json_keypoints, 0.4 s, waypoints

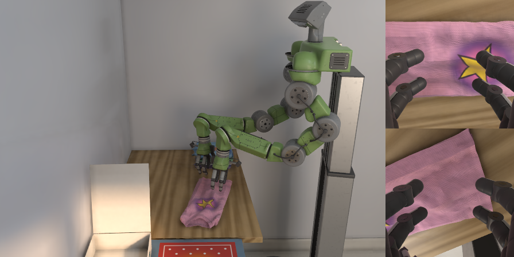R 498 -4 96, -9 3 -100, -35 -94 0, 57, tips 18 -36 147, 18 36 147, -18 36 146, -18 -36 147. L 412 143 99, 10 0 -99, 6 100 1, 57, tips 19 36 147, 18 -36 147, -18 -36 147, -18 36 147. Base. Camera 169 1644 910, 22 -92 -33, -97 -23 -1
{"right": {"points": [509.4, -7.6, 215.5, 511.6, 31.9, 95.9, 485.1, -40.2, 96.3], "thumb": [18.4, -36.3, 146.8], "index": [18.4, 36.5, 146.6], "middle": [-18.4, 36.0, 146.4], "ring": [-18.4, -35.9, 146.6]}, "left": {"points": [400.2, 143.1, 217.9, 414.6, 181.4, 98.7, 410.2, 104.9, 98.3], "thumb": [18.6, 36.3, 146.7], "index": [18.4, -36.4, 146.9], "middle": [-18.4, -36.1, 146.6], "ring": [-18.4, 36.2, 146.7]}, "base": [0.0, 0.0, 0.000]}

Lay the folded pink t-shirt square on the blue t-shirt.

{"right": {"points": [508.1, -6.7, 215.1, 508.1, 34.0, 95.7, 485.2, -39.9, 95.6], "thumb": [18.4, -36.2, 146.8], "index": [18.4, 36.5, 146.7], "middle": [-18.4, 36.7, 146.4], "ring": [-18.4, -36.6, 146.6]}, "left": {"points": [394.6, 135.1, 214.8, 407.0, 173.5, 95.4, 407.4, 96.3, 95.5], "thumb": [18.7, 36.1, 146.7], "index": [18.4, -36.1, 146.9], "middle": [-18.4, -36.2, 146.7]}, "base": [0.1, 0.0, 0.000]}
